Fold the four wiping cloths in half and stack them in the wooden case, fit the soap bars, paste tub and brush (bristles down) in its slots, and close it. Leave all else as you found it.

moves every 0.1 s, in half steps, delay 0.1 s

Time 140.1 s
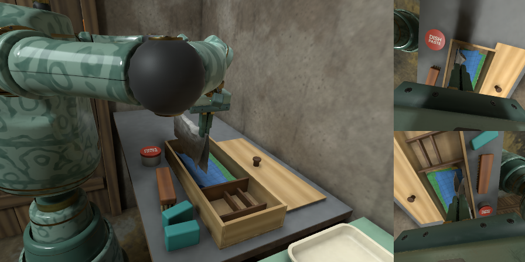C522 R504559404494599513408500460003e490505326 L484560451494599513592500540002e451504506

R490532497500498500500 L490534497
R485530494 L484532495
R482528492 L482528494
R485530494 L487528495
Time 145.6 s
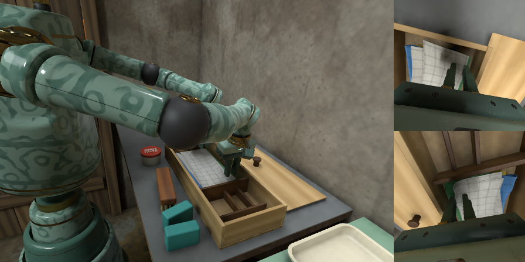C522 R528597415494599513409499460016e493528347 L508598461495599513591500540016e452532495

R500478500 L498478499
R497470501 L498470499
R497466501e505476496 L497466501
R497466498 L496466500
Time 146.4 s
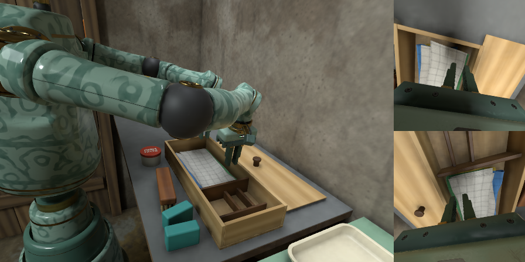C522 R528586414494599513409500460016e494521345 L507587461495599513591500540016e453526498

R485466489 L483466497
R485468489 L485468498
R485470489 L486470496
R485474489 L486474496
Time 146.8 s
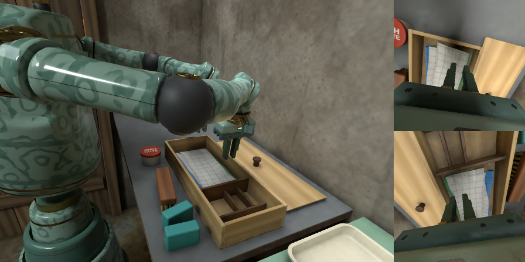C522 R525579412494599513409500460016e494517340 L504580460495599513591499540016e452521501

R486478492 L486480496
R491486495 L491488499
hold
L500498500
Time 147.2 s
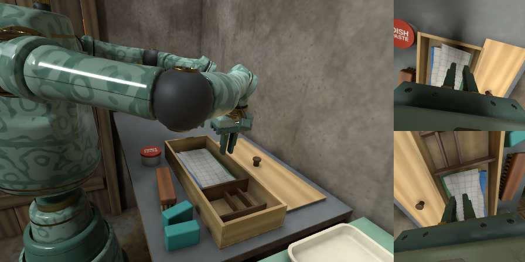C522 R522574410494599512409500460016e493515337 L502576460495599513591499540016e452519503

R500500500
R498500499500502500528 L497498501
R495498493500506500500 L492498507
R490498485498510499500 L487498514
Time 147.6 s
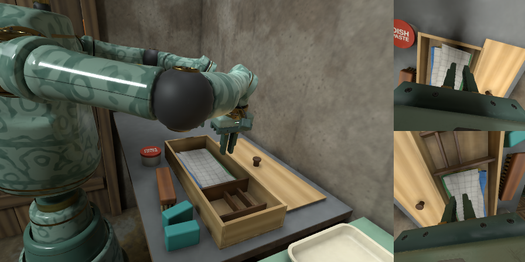C522 R522574410494599512408500460017e493515337 L502575460495599513591500540016e452518503

R487498479497512501500 L482496519498500499500
R486500476497516501500 L478494522
R485500475497518501500 L477494524
R481500473496518500500 L475494527498500499500
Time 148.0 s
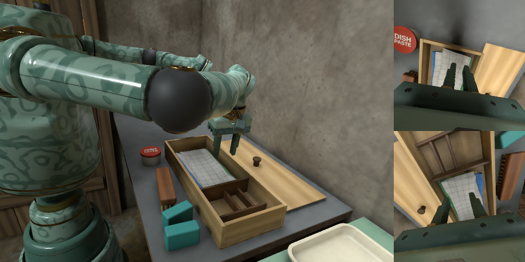C522 R520574406495599512405499468044e492514333 L498575463495599512591499540016e450518508

R479498472496520500500 L471494530
R478498471496522500500 L468494530497500501500
R477500468496524500500 L467494532497500501500
R477500468496524500500 L469494533e470506540
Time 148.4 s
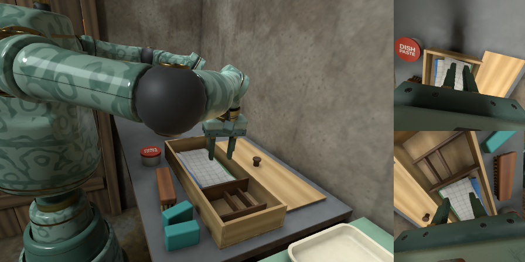C522 R516574400497600509401499483044e490513328 L493574469496599511592499540016e445517516

R477500468496524500500 L468494535498500499500
R475500467496526500500 L465494535
R474500469495526501500 L463492536497500501500
R474500469495526501500 L462492538497502501500
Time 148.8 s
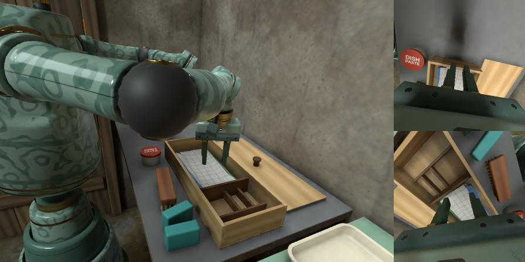C522 R512575393499600507400499501044e487511321 L486573477497600509591499540016e439518525

R474500469495528501500 L463494539496502500500
R476500470496528500500 L463494539
R476500470496528500500 L463492539498500499500
R475502472496528500500 L463492539498500499500
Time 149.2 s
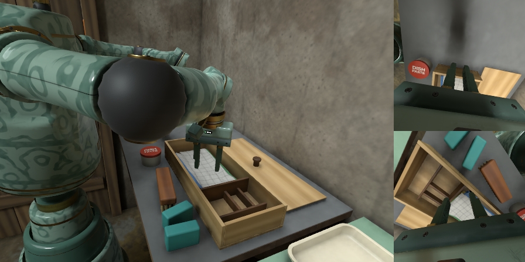C522 R507575387500600503402499521044e484510316 L478571485497600506592500540016e430518533

R474502473496528500500 L463492539
R476504474497526501500 L463492539497500501500
R476508477497526501500 L464494537
R475512479499526502500 L465494535498500499500
